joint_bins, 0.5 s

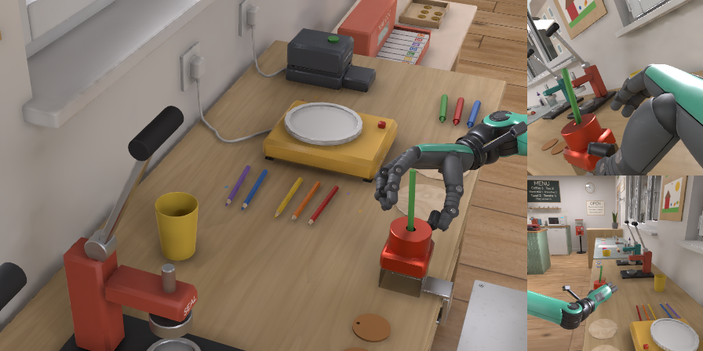R joints 103 -20 95 87 -68 -46, 267 -337 93, 90 1 -45, 18 -92 34, 79, tips 22 8 152, 34 107 155, 9 107 155. Camera 1404 -194 887, -78 -29 -55, -36 93 2

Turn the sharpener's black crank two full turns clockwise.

122 141 134 121 132 150 163 128 130 128 128 128 128 128 128 128
